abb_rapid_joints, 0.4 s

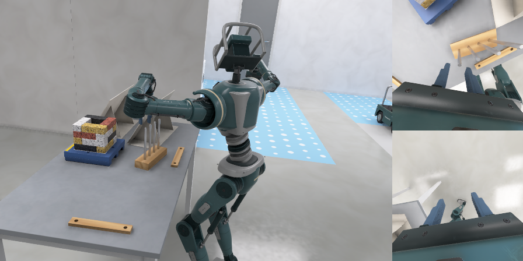R joints 100 91 -72 58 -105 113 23, 276 -720 294, 1 0 -100, -86 -51 -1, 63. L joints 111 68 -97 124 -77 96 40, 360 272 254, 1 1 -100, -28 -96 -1, 36. Torso joints 406. Base. Camera -660 1309 794, 52 -77 -37, -80 -59 8
T_ROB_R: MoveAbsJ [99.5,91.3,-71.9,58.4,-105.4,112.6,23.0], vmax, fine, tool0;
T_ROB_R: g_MoveTo 62.9;
T_ROB_L: MoveAbsJ [110.9,67.8,-97.1,124.3,-77.5,95.9,40.4], vmax, fine, tool0;
T_ROB_L: g_MoveTo 35.9;
Set_torso [406.3];
Set_base [0.0,0.0,0.0];

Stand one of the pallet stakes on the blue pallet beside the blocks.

T_ROB_L: MoveAbsJ [110.6,68.2,-97.0,124.9,-77.4,95.4,41.2], vmax, fine, tool0;
Set_base [0.0,0.1,0.0];
